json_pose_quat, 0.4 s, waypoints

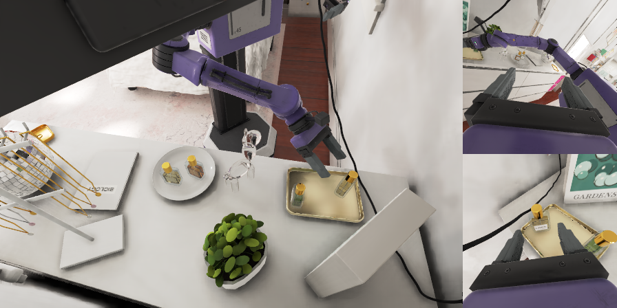R 746 -158 85, 80 19 -57, 23 -97 0, 70. L 348 107 291, 10 -99 -7, -93 -11 35, 94. Camera 918 -541 619, -53 27 -80, 53 85 -7
{"right": {"position": [0.746, -0.158, 0.085], "rotation": [0.054, -0.880, -0.103, -0.460], "gripper": 0.070}, "left": {"position": [0.348, 0.107, 0.291], "rotation": [0.542, 0.621, -0.386, 0.414], "gripper": 0.094}}

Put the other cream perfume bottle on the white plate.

{"right": {"position": [0.802, -0.145, 0.045]}, "left": {"position": [0.347, 0.108, 0.291]}}
